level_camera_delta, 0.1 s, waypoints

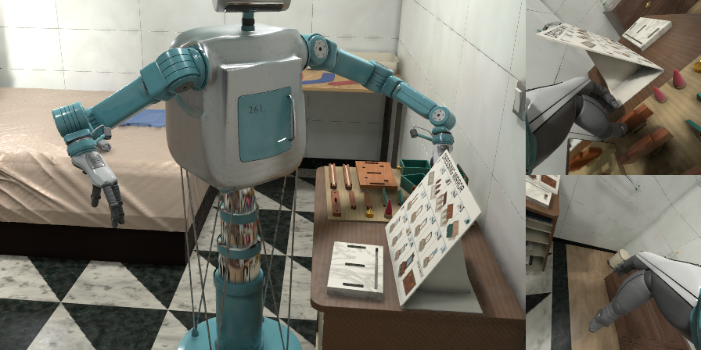R -348 593 1234, 0 100 1, 65 1 -76, 96, tips 15 -12 123, 21 106 124, 4 106 125. L 547 728 1701, 0 100 0, 7 0 100, 34, tips 15 -22 124, 21 -71 125, 4 -71 125. Base. Camera 832, 1 38 93, 100 -1 0

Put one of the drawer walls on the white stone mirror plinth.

R500500500500499500500t500500500i500500500 L500511500500501500492t500496500i500505500m500505500 B501500500
